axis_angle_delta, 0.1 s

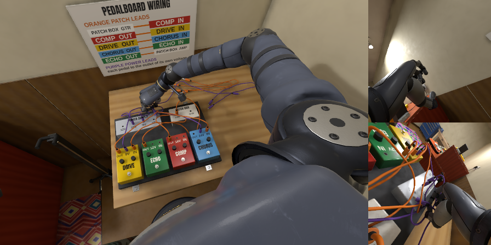R 565 -176 62, 22 13 -97, 4 99 14, 0, tips 17 38 106, 20 49 106, 7 43 65, -10 42 58, -22 41 53. L 521 285 368, 86 0 -50, -50 0 -86, 33, tips 15 -13 110, 15 -80 110, 7 -43 74, -10 -40 66, -21 -39 60. Base. Head -36 58. Camera 106 -41 672, 43 -31 -85, -59 -81 0

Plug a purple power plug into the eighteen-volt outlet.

right position: 0.2 0.0 1.2; rotation: -0.10 -0.67 -0.73 0.1; thumb: 0.1 1.1 -0.6; index: 0.1 -0.9 -0.5; middle: 0.0 0.1 -0.2; ring: 0.0 0.0 -0.1; little: 0.0 0.1 -0.1
left position: 0.0 0.0 0.0; gripper: 3.4; thumb: 0.0 0.0 0.0; index: -0.1 -0.1 0.0; middle: 0.0 0.0 0.0; ring: 0.0 0.0 -0.1; little: 0.0 0.0 0.0
base: 0.0 0.0 0.0
head: 0.1 -0.1
